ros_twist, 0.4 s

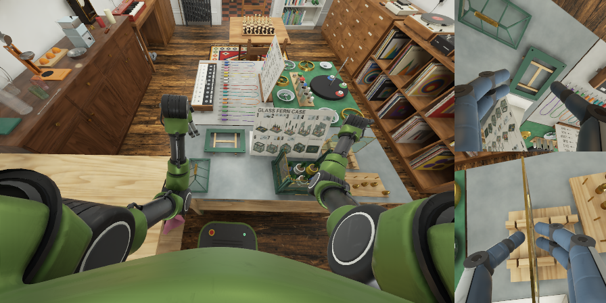R 636 -675 153, -4 -60 -80, -100 6 0, 13, tips 0 -16 145, 12 14 146, -12 15 147. L 550 188 288, 13 -12 -98, 90 42 6, 55, tips 0 36 145, 12 -36 147, -12 -36 146. Base. Camera 102 2 846, 51 3 -86, 5 -100 0

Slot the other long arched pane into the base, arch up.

right_twist: {linear: {x: 0.000, y: 0.000, z: 0.001}, angular: {x: 0.00, y: 0.00, z: 0.00}}
right_gripper: {position: 0.004}
right_thumb: {thumb_x: 0.000, thumb_y: 0.010, thumb_z: -0.001}
right_index: {index_x: 0.000, index_y: -0.010, index_z: 0.000}
right_middle: {middle_x: 0.000, middle_y: -0.013, middle_z: 0.000}
left_twist: {linear: {x: 0.000, y: 0.000, z: 0.000}, angular: {x: 0.00, y: 0.00, z: 0.00}}
left_gripper: {position: 0.055}
left_thumb: {thumb_x: 0.000, thumb_y: 0.000, thumb_z: 0.000}
left_index: {index_x: 0.000, index_y: 0.000, index_z: 0.000}
left_middle: {middle_x: 0.000, middle_y: 0.000, middle_z: 0.000}
cmd_vel: {linear: {x: 0.000, y: 0.000}, angular: {z: 0.000}}
